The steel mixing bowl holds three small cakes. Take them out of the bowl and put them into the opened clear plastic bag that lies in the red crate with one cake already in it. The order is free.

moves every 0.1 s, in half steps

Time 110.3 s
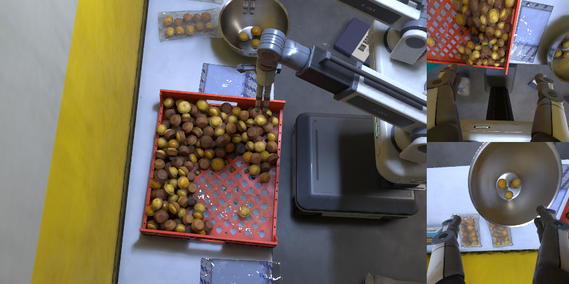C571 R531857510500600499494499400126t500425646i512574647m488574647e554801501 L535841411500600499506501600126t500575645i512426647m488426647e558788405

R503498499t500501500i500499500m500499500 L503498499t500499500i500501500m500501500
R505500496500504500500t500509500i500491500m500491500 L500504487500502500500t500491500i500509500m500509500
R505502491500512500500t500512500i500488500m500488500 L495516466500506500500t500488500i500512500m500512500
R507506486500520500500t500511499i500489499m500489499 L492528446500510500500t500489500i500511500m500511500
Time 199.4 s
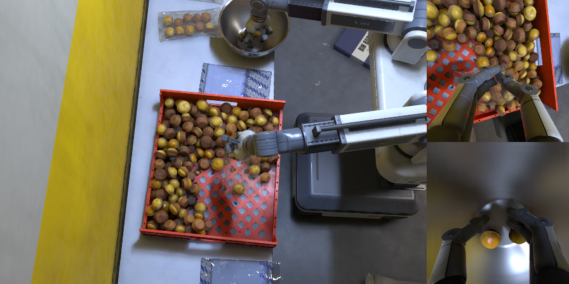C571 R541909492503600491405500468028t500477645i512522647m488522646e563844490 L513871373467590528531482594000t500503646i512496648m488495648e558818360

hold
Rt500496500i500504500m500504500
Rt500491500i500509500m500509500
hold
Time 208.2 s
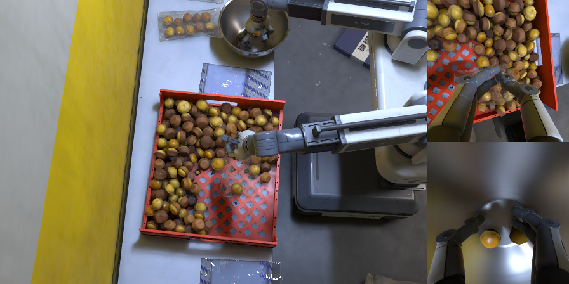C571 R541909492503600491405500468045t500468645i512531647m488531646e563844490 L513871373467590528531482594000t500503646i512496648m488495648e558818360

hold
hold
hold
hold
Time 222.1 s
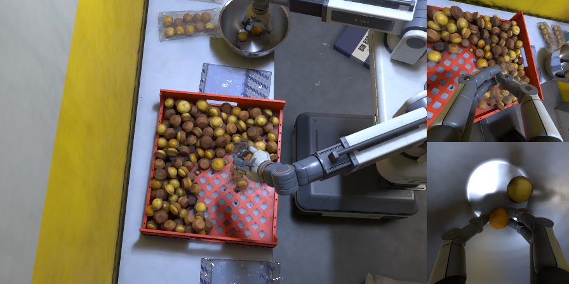C571 R541907504500600501413500549029t500476646i512522647m488523647e564842495 L519862361457576550534462586000t500503646i512496648m488496648e568818340

R502452501498500499500
R502450501
R500452500
R500462500
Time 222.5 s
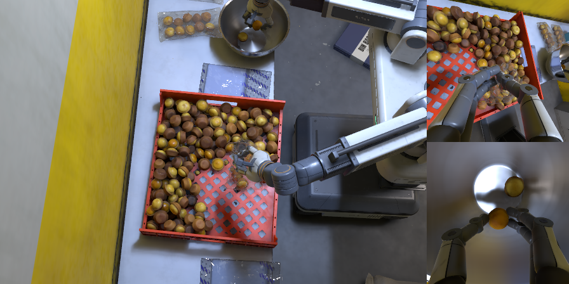C571 R541898504500600500413500549029t500476646i512522647m488523647e565834495 L519862361457576550534462586000t500503646i512496648m488496648e568818340

hold
hold
hold
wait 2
R502496501499500502500
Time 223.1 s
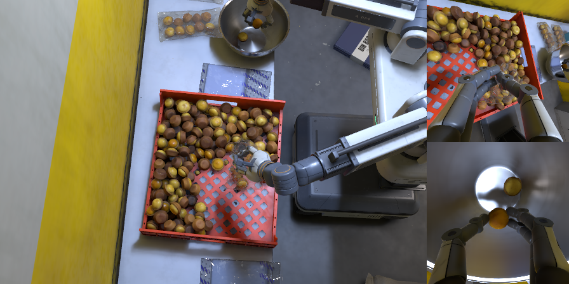C571 R541895504500600500413500549029t500476646i512522647m488523647e564833495 L519862361457576550534462586000t500503646i512496648m488496648e568818340

hold
hold
hold
R501472498498498499500
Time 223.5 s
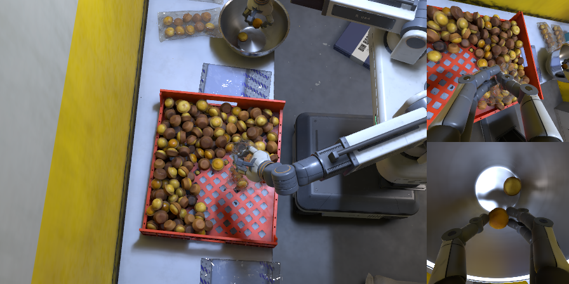C571 R541895504500600500413500549029t500476646i512522647m488523646e565833495 L519862361457576550534462586000t500503646i512496648m488496648e568818340

R500442496498496499500
R501418494497494501500
R500404491495494502500
R497396485493492501500
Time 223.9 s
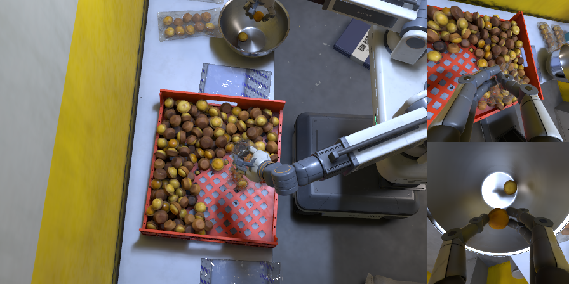C571 R541879502499600497411501546029t500476646i512522647m488523647e565820495 L519862361457576550534462586000t500503646i512496648m488496648e568818340

R492396471491488500500
R487408452487482500500 L501498498
R481422433485480499500
R475442419484478501500
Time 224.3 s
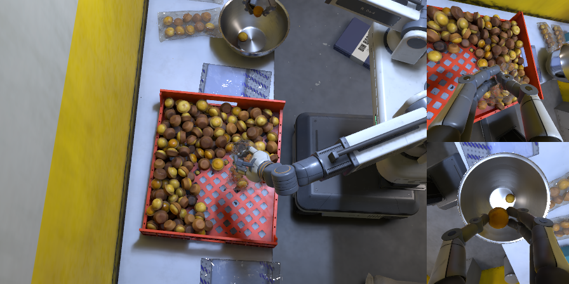C571 R538860493500599489406504535029t500476646i512522647m488523647e561805492 L519862361457576550534462586000t500503646i512496648m488496648e568818340

R471460408482476500500
R470474403482474500500
R469482400481476501500
R468486397481476501500
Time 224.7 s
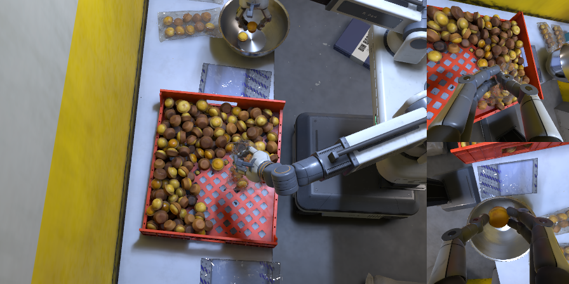C571 R532854475503598479402507519029t500476646i512522647m488523647e554800481 L519863361457576550534462586000t500503646i512496648m488496648e568818340

R468486397481476501500
R469486400481474501500
R470488401481476501500
R471488399481476501500
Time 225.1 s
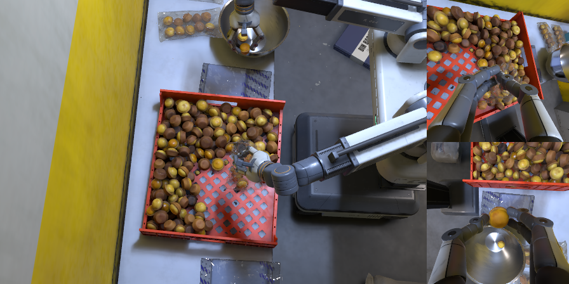C571 R525851450508594466400507497029t500476646i512522647m488523647e544800469 L519863361457576550534463586000t500503646i512496648m488496648e568818340

R472490398481476501500
R475492397484478501500
R478494396484480501500
R481494393484480501500
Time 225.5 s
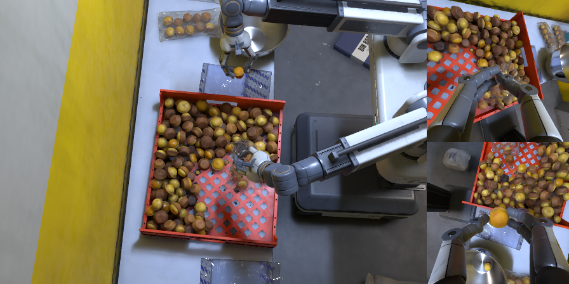C571 R519850428514589457402506480029t500476646i512522647m488523647e535801455 L519863361457576550534462586000t500503646i512496648m488496648e568818340

R483498394486480502500
R488500394486482502500
R489502395486484502500
R493504401488486501500
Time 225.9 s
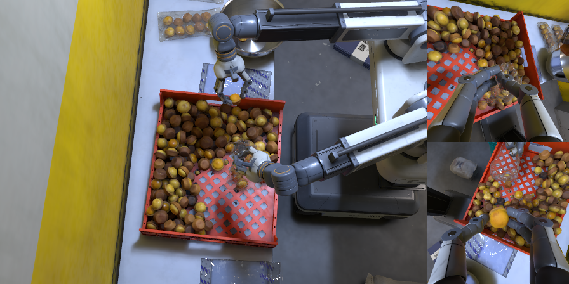C571 R516850408520585451406503467029t500476646i512522647m488523647e528803439 L519863361457576550534462586000t500503646i512496648m488496648e568818340

R494504411490488502500
R498504431493490501500
R500502453495494502500
R501498476
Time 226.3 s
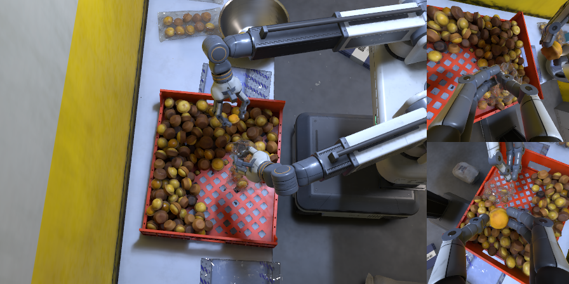C571 R515851389524582448409500459029t500476646i512522647m488523647e524805427 L519863361457576550534462586000t500503646i512496648m488496648e568818340

R501496494497500501500
hold
hold
hold
hold
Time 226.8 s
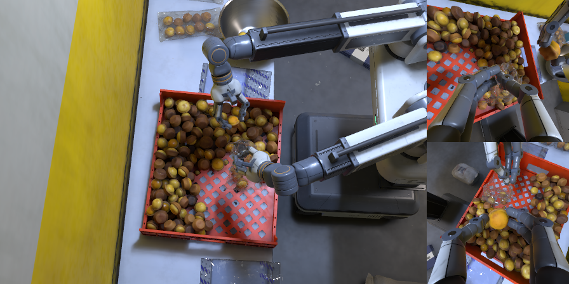C571 R514851388524582447409500459029t500476646i512522647m488523647e524806427 L519863361457576550534462586000t500503646i512496648m488496648e568818340

R511496488505506503500 L507496495504500502500
R520492470513512505500 L511496488508500506500
R530488455521516507500 L515496481513500509500
R533488450525518509500 L515496476516500508500
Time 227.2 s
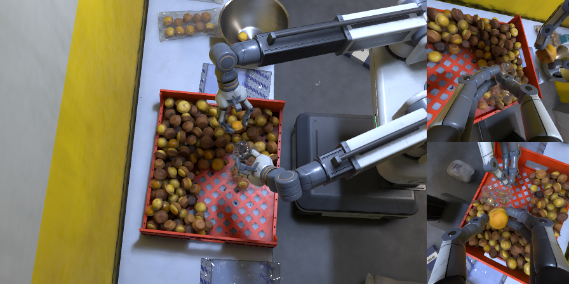C571 R518850383518587453406501466029t500476646i512522647m488523647e530802419 L521862358455571554535459584000t500503646i512496648m488496648e571820337

R535488446525520509500 L515496476516500508500
R533488445525522509500 L517494477515500510500
R532490447523520508500 L516496479513500509500
R530490450520518508500 L516496479513500509500
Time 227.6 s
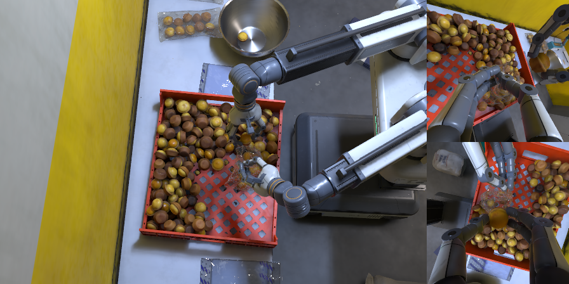C571 R523849373508594466402500479029t500476646i512522647m488523647e542797402 L523862354451563560538453580000t500503646i512496648m488496648e575824329

R526492459519516507500 L512496481511500508500
R520492470513512505500 L511496488509500505500
R512494486508506502500 L505496494
hold
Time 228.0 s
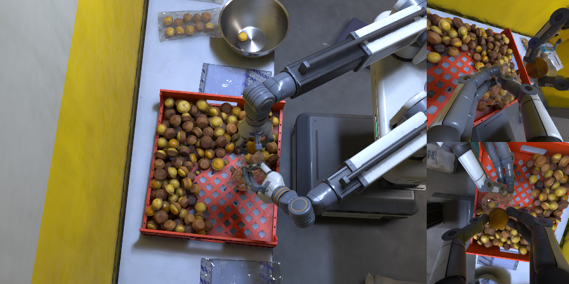C571 R528848365501597478401498489029t500476646i512522647m488523647e548795392 L525861350448556565540449576000t500503646i512496648m488496648e578827325

hold
hold
hold
hold
R502498501 L501498503
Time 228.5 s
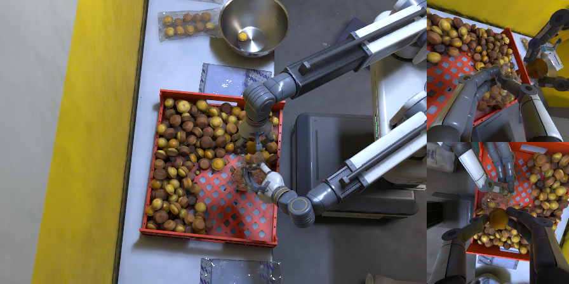C571 R528848365501598478401498489029t500476646i512522647m488523647e548795391 L525861350448556565540449576000t500503646i512496648m488496648e578827325

hold
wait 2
R502492513498494504500
R503488524498490508500
R504486531499486511500
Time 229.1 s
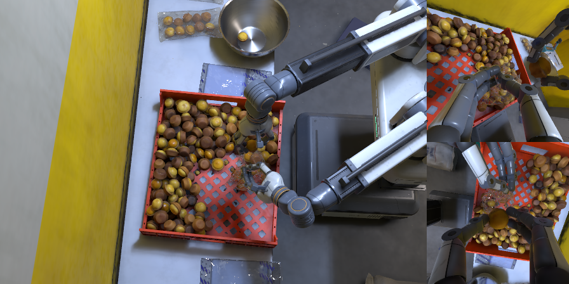C571 R528847366500597477401497486029t500476646i512522647m488523647e550794394 L525861351448556565540449576000t500503646i512496648m488496648e578827325

R505484534499484511500
R505486530500486509500
R504490522501490507500
R502494514
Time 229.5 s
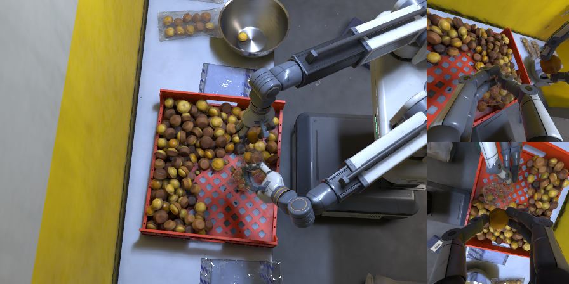C571 R529845373495597476403489476029t500476646i512522647m488523647e553793399 L525861351448556565540449576000t500503646i512496648m488496648e578827325

hold
hold
hold
R494504499498508499500 L502492496
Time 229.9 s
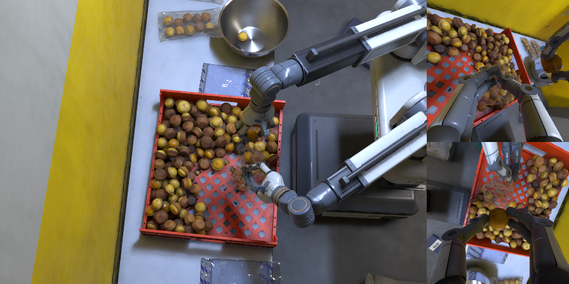C571 R528845374494597477404489476029t500476646i512522647m488523647e553793400 L525861351448556565540449576000t500503646i512496648m488496648e578827325

R483512498496516498500 L503486490
R473520495496524498500 L505482482
R467526494495528497500 L506482476
R463530492495532497500 L504482471
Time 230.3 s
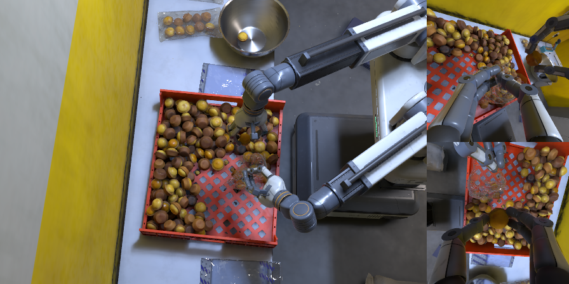C571 R522850372492596475401490494029t500476646i512522647m488523647e549797399 L526858346448556565540449576000t500503646i512496648m488496648e578824322

R464534490495534497500 L505484469
R465538489495536497500 L506488467
R467542485494536499500 L504492466
R469548482494536499500 L504496466
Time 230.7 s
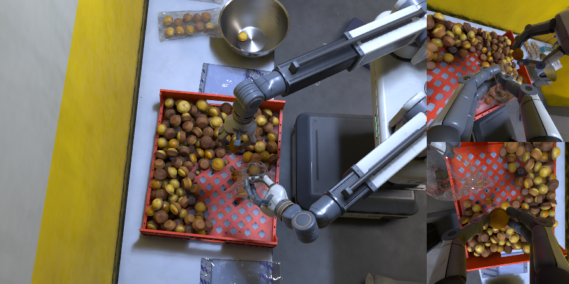C571 R514859369488596474402493520029t500476646i512522647m488523647e544804397 L526856339448556565540449576000t500503646i512496648m488496648e578823316

R472554476495536497500 L505502464
R477560470495534497500 L506506467
R483566464494532499500 L505510469
R486566461494530499500 L504512471
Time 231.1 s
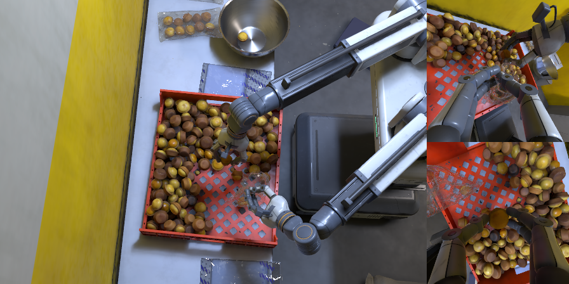C571 R509873362483595474410497544029t500476646i512522647m488523647e541816392 L527858331448556565540449576000t500503646i512496648m488496648e578824309

R490568463495528497500 L504512475
R491570466496524498500 L505512482
R493572469496522500500 L504510488
R495572475497516501500
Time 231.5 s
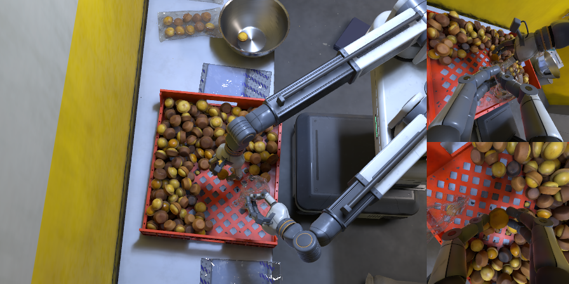C571 R506889355480595474420500559029t500476646i512522647m488523647e540829385 L527861327448556565540449576000t500503646i512496648m488496648e578827305

R497574480498510499500
R500570487498506499500
R502562492
R503546495
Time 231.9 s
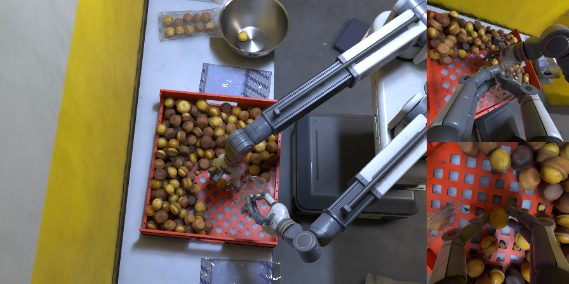C571 R506902352480595474422500562029t500476646i512522647m488523647e539842381 L527861328448556565540449576000t500503646i512496648m488496648e578827305

R502532496
R500516500
hold
hold
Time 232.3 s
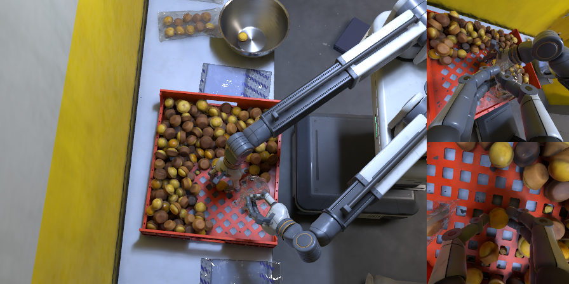C571 R506907351480595474422500562029t500476646i512522647m488523647e539846381 L527861328448556565540449576000t500503646i512496648m488496648e578827305

hold
R502496501
hold
Rt500498500i500502500m500502500
Rt500493500i500507500m500506500
Rt500490500i500510500m500509500
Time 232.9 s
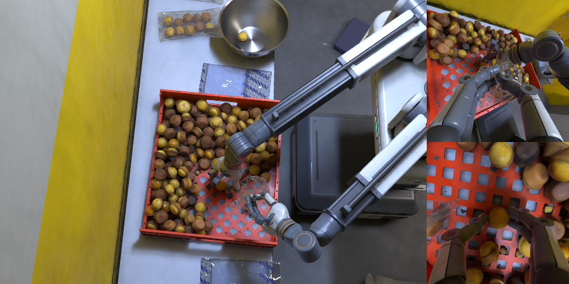C571 R506907351480595474422500562031t500475646i512523647m488524647e539846381 L527861328448556565540449576000t500503646i512496648m488496648e578827305

Ri500509500m500508500
hold
Rm500502500
hold
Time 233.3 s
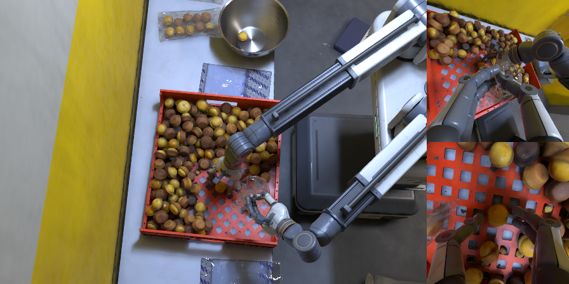C571 R506907351480595474422500562049t500466646i512533647m488533647e539846381 L527861328448556565540449576000t500503646i512496648m488496648e578827305

hold
hold
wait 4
R505476507t500492500i500508500m500508500
R510452515t500487500i500513500m500513500
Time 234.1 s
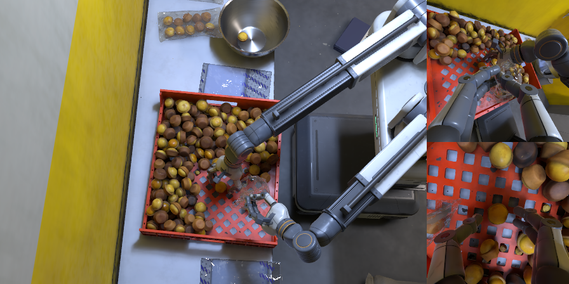C571 R506904352480594474422500562057t500462646i512537647m488537647e539845381 L527861328448556565540449576000t500503646i512496648m488496648e578827305

R517430520500496500500
R519416524500492500500
R518404525498484499500
R518402525498476499500
